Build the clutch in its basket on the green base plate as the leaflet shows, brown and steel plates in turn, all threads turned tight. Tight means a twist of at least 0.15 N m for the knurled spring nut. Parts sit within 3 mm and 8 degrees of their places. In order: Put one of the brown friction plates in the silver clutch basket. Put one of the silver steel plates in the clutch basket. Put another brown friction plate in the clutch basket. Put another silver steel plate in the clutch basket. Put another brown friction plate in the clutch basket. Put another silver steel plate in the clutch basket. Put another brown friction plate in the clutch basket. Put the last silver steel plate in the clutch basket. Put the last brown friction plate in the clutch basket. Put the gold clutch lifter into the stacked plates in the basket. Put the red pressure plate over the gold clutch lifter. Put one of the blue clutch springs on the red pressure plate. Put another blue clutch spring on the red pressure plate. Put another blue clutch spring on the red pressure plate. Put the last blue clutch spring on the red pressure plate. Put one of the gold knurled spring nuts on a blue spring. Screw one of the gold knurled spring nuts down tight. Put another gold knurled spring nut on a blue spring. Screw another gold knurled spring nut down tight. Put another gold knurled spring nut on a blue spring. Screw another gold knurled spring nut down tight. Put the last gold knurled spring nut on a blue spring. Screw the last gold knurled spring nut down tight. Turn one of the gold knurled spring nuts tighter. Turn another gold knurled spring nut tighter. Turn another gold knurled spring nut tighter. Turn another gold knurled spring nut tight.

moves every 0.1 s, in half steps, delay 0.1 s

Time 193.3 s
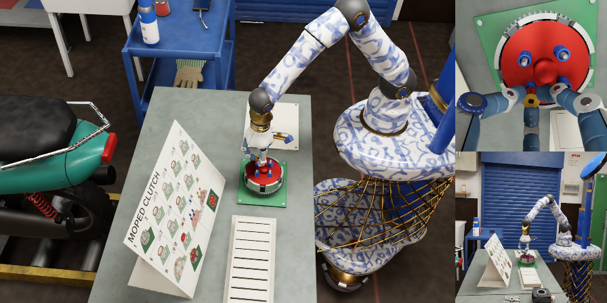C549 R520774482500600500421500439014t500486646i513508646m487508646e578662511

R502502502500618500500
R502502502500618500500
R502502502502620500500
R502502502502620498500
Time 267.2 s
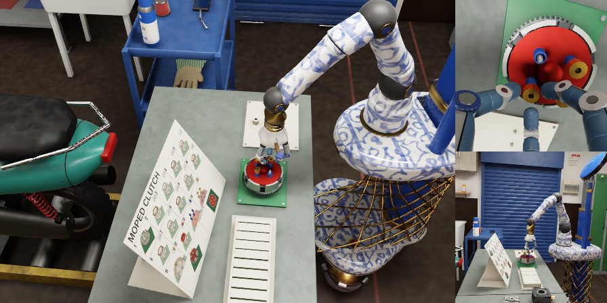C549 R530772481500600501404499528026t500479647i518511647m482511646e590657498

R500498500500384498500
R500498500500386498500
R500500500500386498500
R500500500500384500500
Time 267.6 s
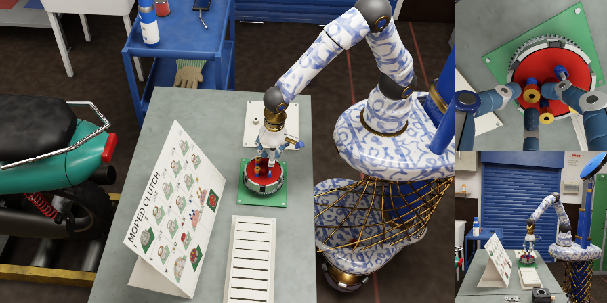C549 R530772481500600500416500446026t500479647i518511647m482511646e588657504

R500500500500384500500
R502500500500384500500
R500500500500384498500
R500498500500384498500
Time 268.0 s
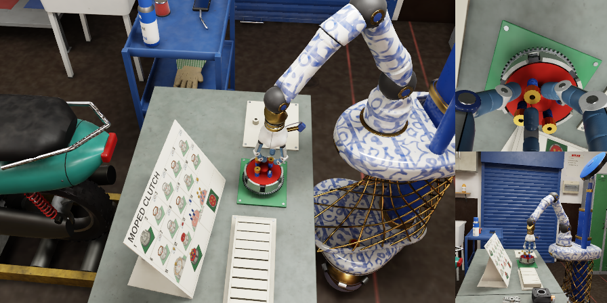C549 R531772481499600500485500401026t500479647i518511647m482511646e586657509

R500500500500386500500
R500500500500386500500
R500500500500384500500
R500500500500384500500
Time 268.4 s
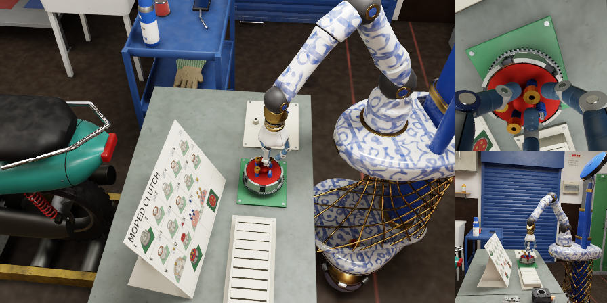C549 R530772481500600500556501417026t500479647i518511647m482511646e584658514

R500500500500384500500
R500500500500384498500e490506520
R500502500500384498500
R502504498500384500500
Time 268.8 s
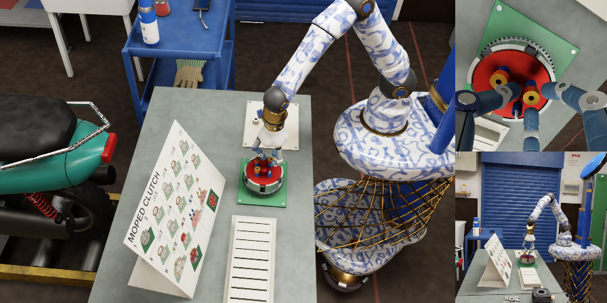C549 R530772481500600500600500498026t500479647i518511647m482511646e582659519

R500506500500384500500e475520548
R500508500500400500500e465530565
R498504502498442500500e477522548
R500500500
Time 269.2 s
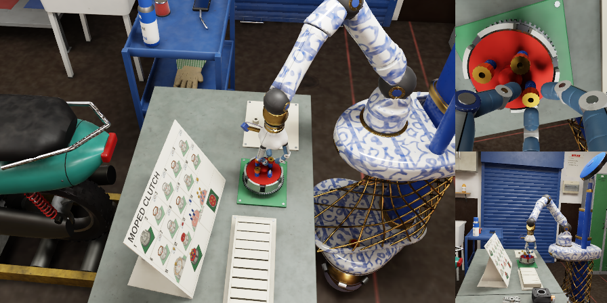C549 R530774481500600501574500568026t500479647i518511647m482511646e577663528

R502500498500498500500
hold
R500500500500502500500t500504500i497498500m502498500
R500500498500504500500t500505500i496498500m503498500e496504506
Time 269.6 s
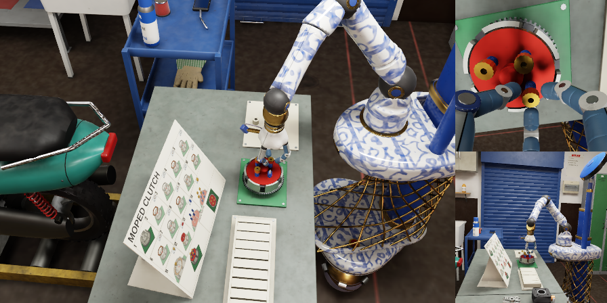C549 R530774481500600500571500570026t500479647i518511647m482511646e576664530

R500502498500506500500t500505500i496497500m503498500e494506510
R500502500500506500500t500503500i497498500m504498500e494506510
R502500500500508500500t500503499i496497498m504498499e496504506
R502500500500516500500t500507496i492495495m508496496
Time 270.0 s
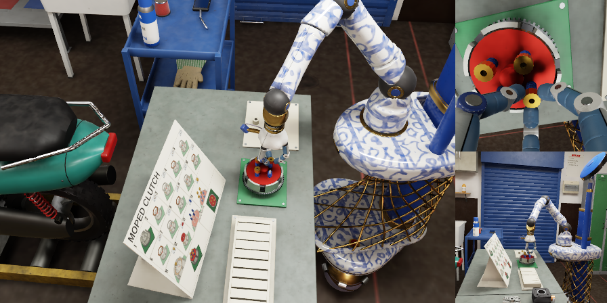C549 R530774481500600500574500568018t500484647i515508647m485508646e575665531

R500500500500536500500i490495495m507496496
R500500500500572500500t500508497i490495495m508495496
R500498500500602500500t500507497i490496495m507495496
R502498500500614500500t500508496i489496494m508494495e521480460
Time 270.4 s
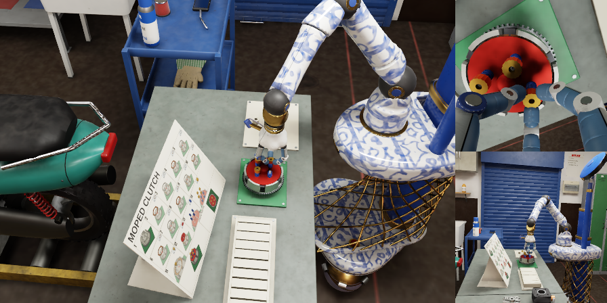C549 R530774481500600500590500544015t500485646i514507646m487508646e575664530

R502498500500618500500t500509495i487495493m510493494
R502498500500618500500t500511495i486495493m511492494
R500498500500616500500
R500498498500618500500i486495493m511492493
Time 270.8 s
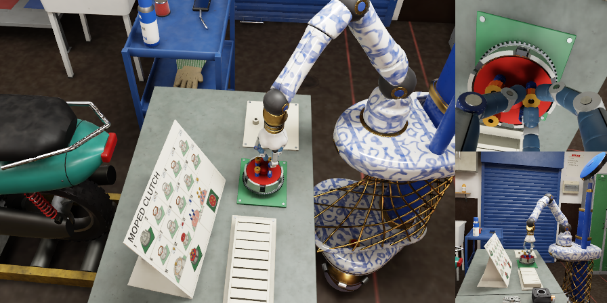C549 R530774481500600500587500451014t500485646i514506646m487507645e579661522

R502498498500618500500
R500498498500618500500
R500498498502616500500
R500498498502616500500
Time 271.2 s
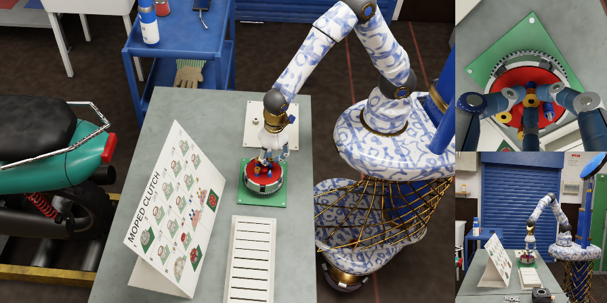C549 R530774481500600500519500402014t500485646i513506646m487507645e582659516

R500500500500618500500
R500500500500618502500
R500498500500618502500
R500498500500618500500
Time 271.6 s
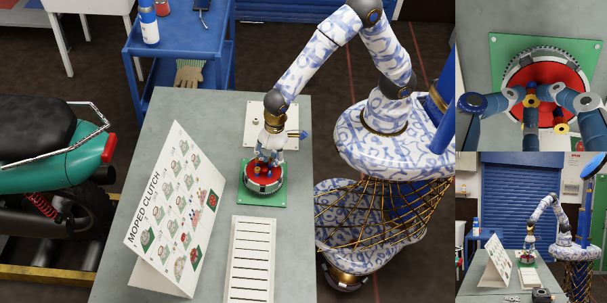C549 R531774481500600500438500421014t500485646i513506645m487507645e585658510

R500500500500618500500
R498500500500616500500
R498498500500616500500
R500498500500618500500
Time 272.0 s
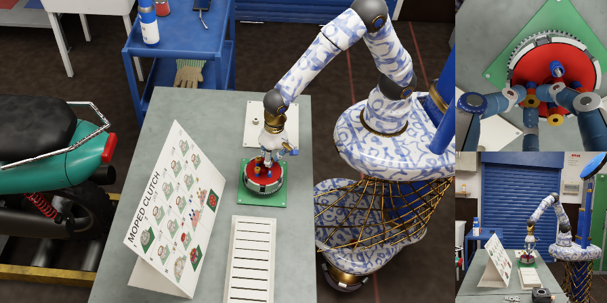C549 R531774481500600500400500496014t500485646i513506646m487507645e587658505

R500500500502618502500
R500500502502616502500i486496493
R500498502500616502500
R500498502500618500500
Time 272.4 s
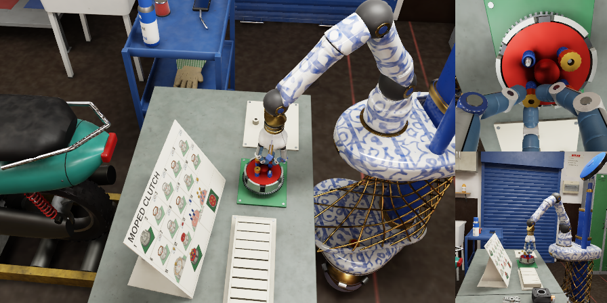C549 R530774481500600500431500573014t500485646i513507646m487507645e589658499

R500500502500618500500
R500500502502618500500
R500498502502618500500
R500500500502616502500
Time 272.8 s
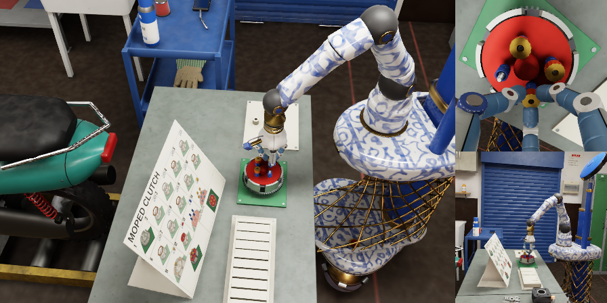C549 R530774481500600500512500599014t500485646i513507646m486507645e591659494

R502500502502616502500
R502498502500618500500
R502500500500618500500
R502500502502618500500e515518454
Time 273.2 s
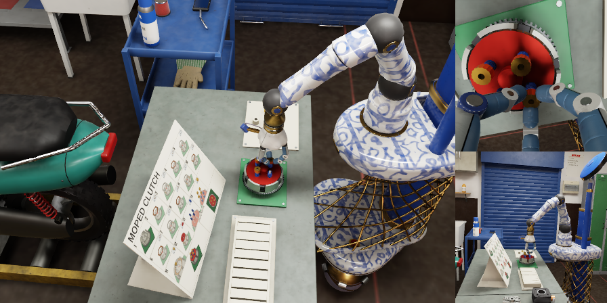C549 R530774481500600500583500556014t500486646i513507645m486507645e593660488

R502500500502604500500e521526440
R500498500502560500500
hold
R500500500500502500500
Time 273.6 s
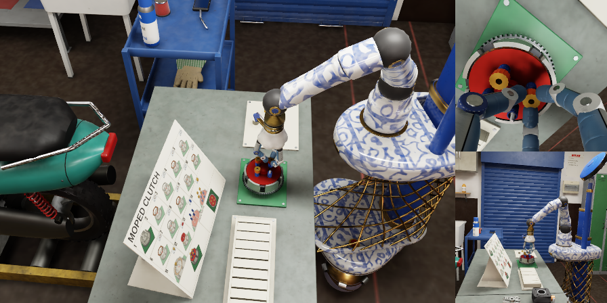C549 R530774481500600500600500500014t500486646i512507646m486507645e596664478

Rt500508496i490497496m510494495
Rt500507497i492498497m508494496
R502498500500498500500t500505498i494498498m505496498
R502500500500494500500t500501499i498499499m501499499e502502492
R502498500500486500500t500499500i500500499m500500499e504506488
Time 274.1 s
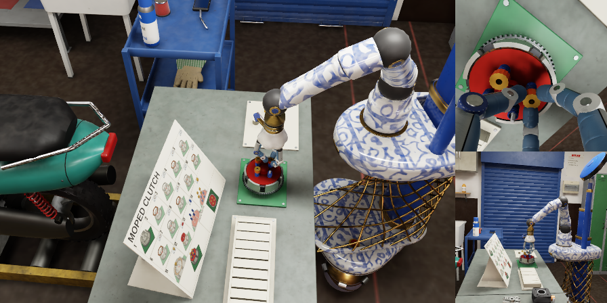C549 R530774481500600500600500500015t500486646i513508646m486508646e596664478

R500492500500468500500i501501500m499501500
R500488500500444500500t500499500i501501500m499501500
R500490500500416500500t500498499i502501499m498502500e496486524
R500494500500394498500t500497500m498502500
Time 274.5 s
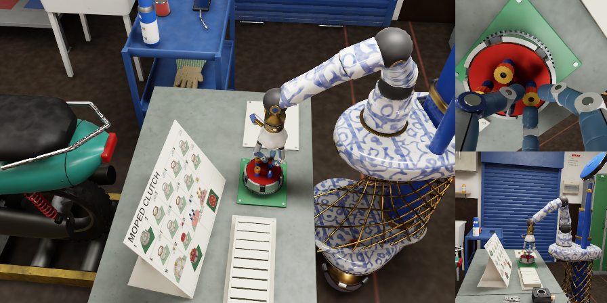C549 R530773481500600500597500524018t500483647i514509646m484508646e597664479

R500496500498386498500t500497500i503501500
R500498500498384500500t500497500i503501501
R500500500498384500500t500498500i502501501m499501501
R500500500500384500500
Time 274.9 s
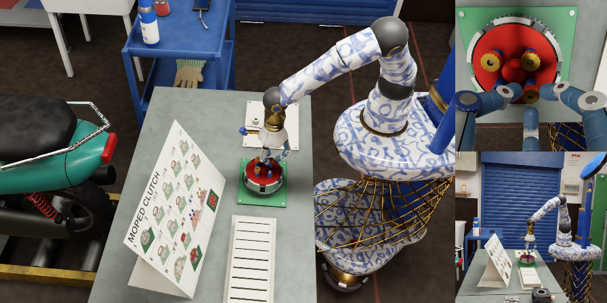C549 R530772481500600500550500587024t500480646i517510646m482510646e595661486

R500498500500384500500
R500498500500384500500i501501500
R500500502500384498500
R500500500500384498500
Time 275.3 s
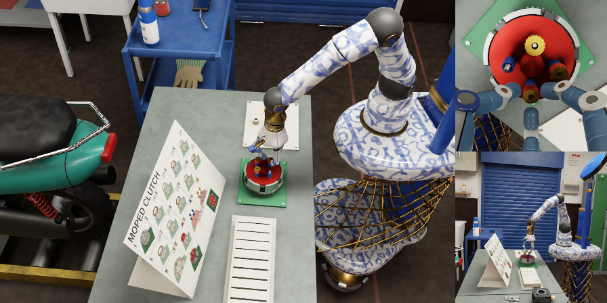C549 R530772481499600500467499595026t500479646i518510646m482511647e593658492

R500498500498386498500
R500498500498386498500
R500500500500384500500
R500500500500384500500
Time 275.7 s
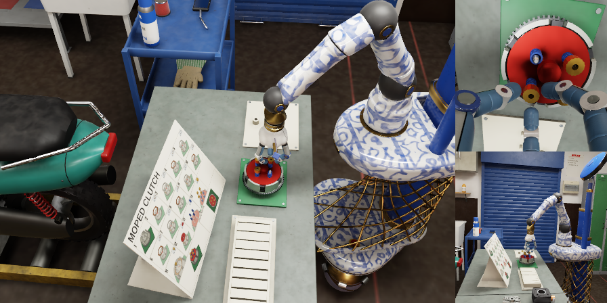C549 R530772481500600500408500538027t500479646i519511646m482511647e591658498

R502500500500384498500
R500500500500384498500
R500500500498386500500
R500498500498386500500
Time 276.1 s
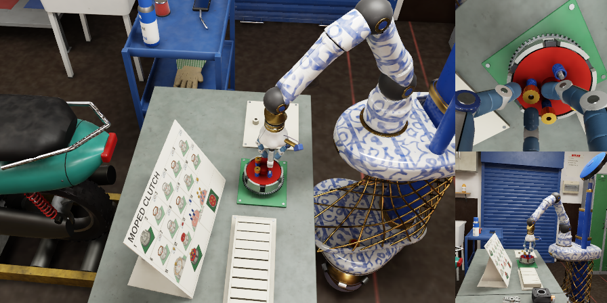C549 R530772481500600501411500455027t500479646i519511646m482511647e589657503

R500498502500384498500
R500500500500384498500
R500500500500384500500
R500500500500384500500
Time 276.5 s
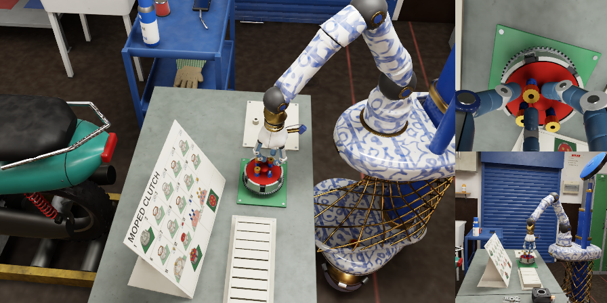C549 R530772481500600500474500403027t500479646i519511646m482511647e586657508

R502500500500384500500
R500500500500384500500
R500500500500386500500
R500500500500386500500
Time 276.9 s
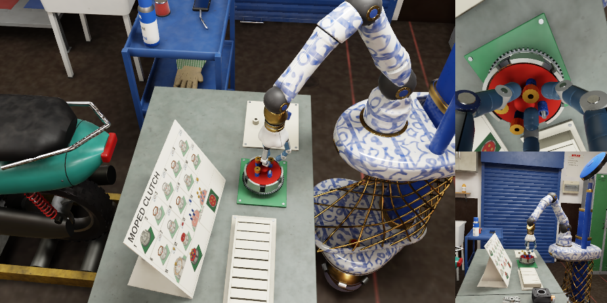C549 R531772481500600500556500417027t500479646i519511646m482511647e584658513

R500500500500384498500
R500500500500384498500
R500502500498384500500
R500504500498384500500
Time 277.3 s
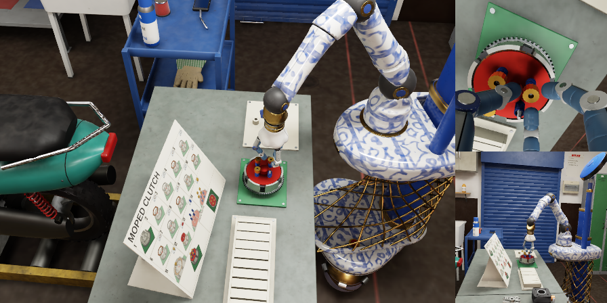C549 R531772481500600501597500477027t500479646i519511646m482511647e581659519

R502506500500384500500e477516540
R500508500500400500500e469528556
R500504500500442500500e477522544
hold
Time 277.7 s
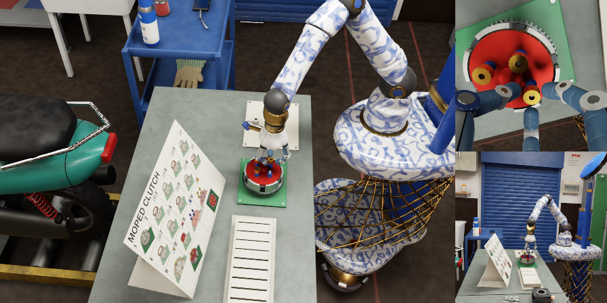C549 R531774481500600500577500564027t500479646i519511646m482511647e577663528

R500500500500498500500
R500500500
hold
Rt500503500i497498500m504498500
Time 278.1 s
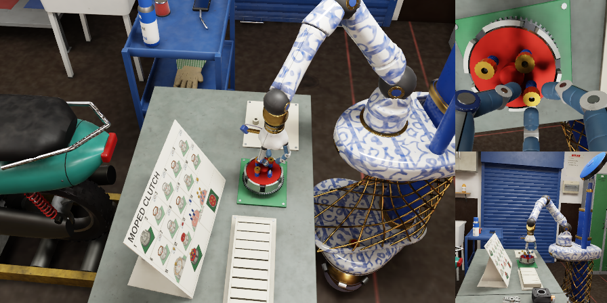C549 R531774481500600501571500570027t500479646i519511646m482511647e575664530

R500502500498504500500t500504500i496498500m505497500
R500504502498506500500t500504500e496504508
R500502502500506500500t500502500m501499499e496504508
R500500502500508500500t500503499i495497498m505497498
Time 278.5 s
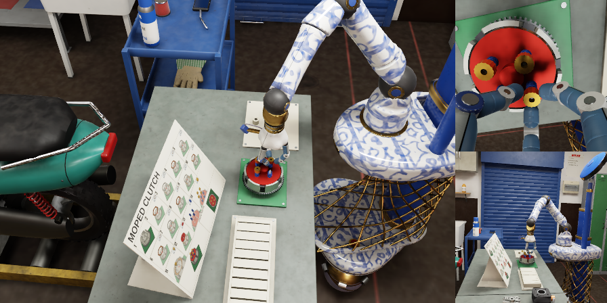C549 R531774481500600500573500568019t500482646i516509646m486509647e575664531

R500500500500516500500t500507496i490494495m510494494
R500500500500536500500t500511495i486492492m515491492
R500500500500572500500
R500498500500602500500
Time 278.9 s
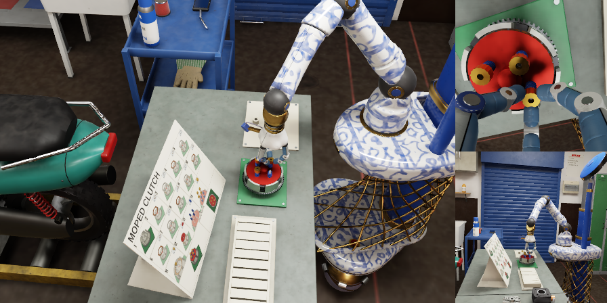C549 R531775481500600500582500557015t500485645i514507645m487508646e575664530

R500498500500614500500
R500500500500618500500
R500498500502618500500i487495493
R500498500502618500500
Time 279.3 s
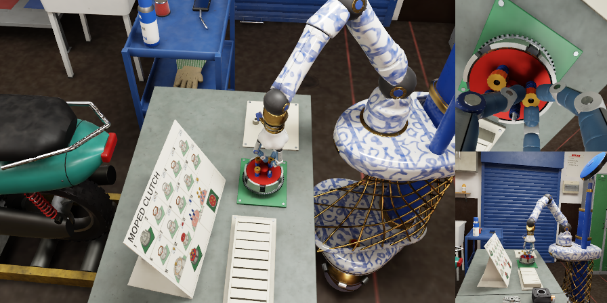C549 R531775481500600499598500482014t500485646i514507645m488508646e579661524

R500500500500618500500
R500500500500618500500
R500498500500616500500
R500498500500616500500
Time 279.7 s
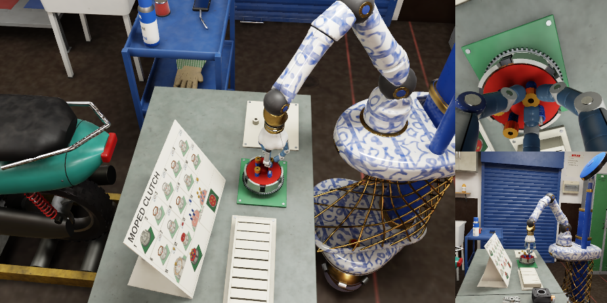C549 R530775481500600500559500419014t500485646i514507645m488508646e581659517

R500500500500618500500
R500500500500618500500
R500498500500616500500i486495493m512490492
R500498500500616500500
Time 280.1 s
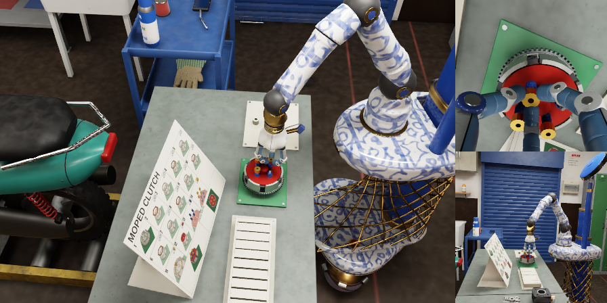C549 R530775481500600500466500406014t500485646i514507645m488507646e584658511

R500500500500618500500
R500500500500618500500
R500498500500618500500
R502498500500616500500
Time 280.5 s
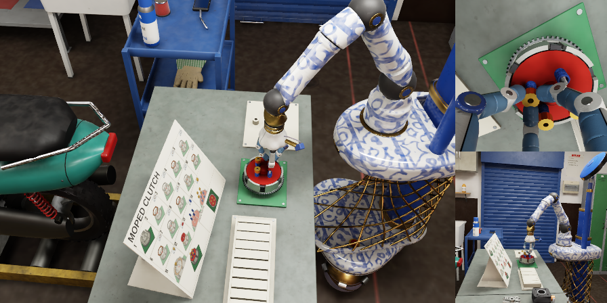C549 R530775481500600500407500464014t500485646i513507645m487507646e586658506

R502500500500616500500
R500500500500618500500
R500498500502618500500
R500498500502618500500
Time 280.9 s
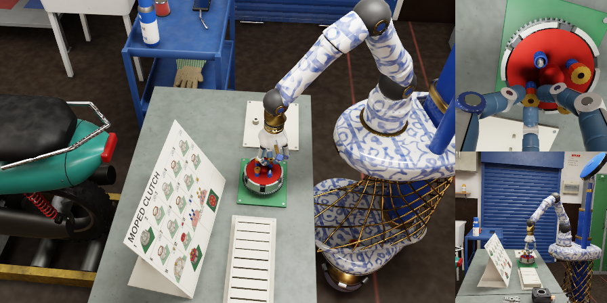C549 R530775481500600500412500548014t500485646i513508645m487507646e588658501

R502500500500618500500
R502500500500616502500
R500498500502616502500
R500498500502618500500i488495494m514492492
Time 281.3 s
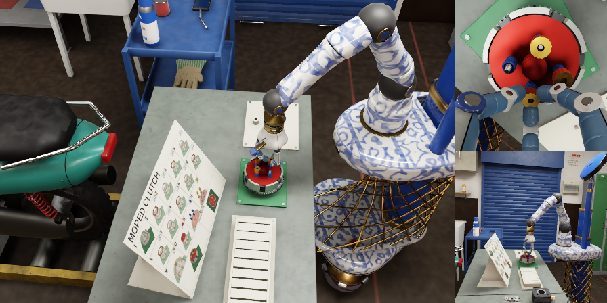C549 R530775481500600500479500598014t500485646i513508645m487507646e590659495

R500500500500618500500
R500500500500616502500
R500498500502616502500
R500500500502618500500
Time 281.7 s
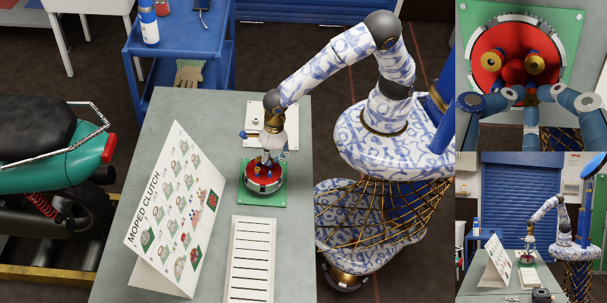C549 R530775481500600499552500586014t500485646i513508645m487507646e592660489

R500500500500618500500e515518454
R500500500500604500500e519524444
R500498500502560500500
hold
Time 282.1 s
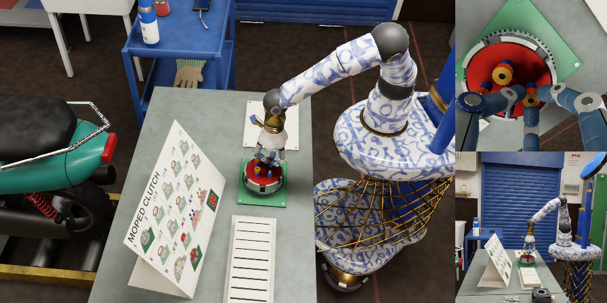C549 R530775481500600499598500517014t500485646i513508646m488507646e596664480

R500500500500502500500
hold
hold
R500498500500496500500t500506497i491496496m509493495
R500498500500488500500t500501499i498499499m502498499e504504492
